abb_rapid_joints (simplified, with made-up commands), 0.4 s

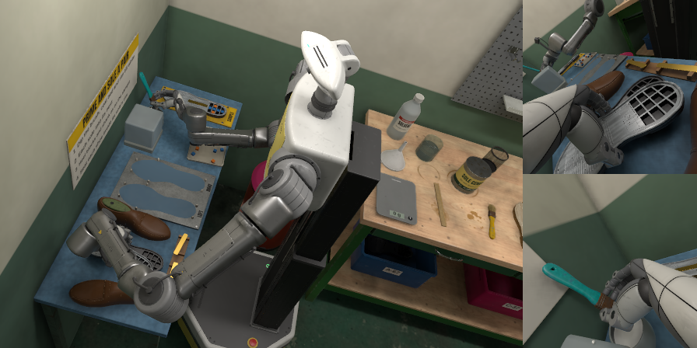R joints -3 15 -13 88 -57 -50 160, 608 -403 111, 91 1 -41, 0 -100 -2, 22, tips 15 31 134, 26 69 135, 8 70 135, -11 46 60. L joints 37 50 -60 91 98 -62 -78, 511 238 25, -2 1 -100, 33 95 0, 69, tips 12 -8 134, 25 -92 136, 7 -95 136, -11 -100 131. Torso joints 891. Base. Camera 231 931 1439, -7 -64 -76, -95 -18 24
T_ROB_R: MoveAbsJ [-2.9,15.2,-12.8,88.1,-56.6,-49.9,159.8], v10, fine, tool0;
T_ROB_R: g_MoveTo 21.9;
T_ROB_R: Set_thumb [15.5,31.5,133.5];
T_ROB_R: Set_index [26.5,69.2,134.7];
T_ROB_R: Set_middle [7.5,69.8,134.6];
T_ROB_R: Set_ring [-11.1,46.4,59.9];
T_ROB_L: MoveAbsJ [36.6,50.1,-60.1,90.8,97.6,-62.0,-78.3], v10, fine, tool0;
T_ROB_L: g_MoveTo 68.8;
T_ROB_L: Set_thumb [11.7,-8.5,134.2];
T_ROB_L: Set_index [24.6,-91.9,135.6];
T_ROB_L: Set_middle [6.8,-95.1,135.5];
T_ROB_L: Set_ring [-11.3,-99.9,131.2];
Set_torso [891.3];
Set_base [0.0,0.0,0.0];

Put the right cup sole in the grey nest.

T_ROB_R: g_MoveTo 6.9;
T_ROB_R: Set_thumb [13.5,72.5,114.6];
T_ROB_R: Set_index [22.7,48.5,126.0];
T_ROB_R: Set_middle [5.4,51.0,125.8];
T_ROB_R: Set_ring [-11.0,45.5,60.5];
T_ROB_L: MoveAbsJ [37.4,52.7,-59.0,95.4,98.1,-63.1,-75.1], v80, fine, tool0;
T_ROB_L: g_MoveTo 51.7;
T_ROB_L: Set_thumb [11.6,-22.3,133.2];
T_ROB_L: Set_index [23.9,-82.9,135.3];
T_ROB_L: Set_middle [6.8,-86.8,135.2];
T_ROB_L: Set_ring [-11.3,-97.1,131.2];
